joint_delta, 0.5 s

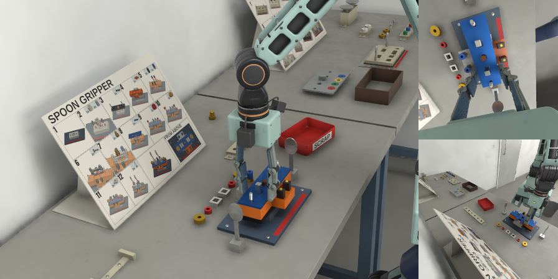R joints 2 19 18 118 -8 44 -58, 427 102 91, 0 0 -100, -98 18 0, 55. Torso joints 293. Base. Camera 122 1139 814, 32 -82 -48, -94 -32 -8

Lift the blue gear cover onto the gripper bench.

R504486504493507521494491 B500500500
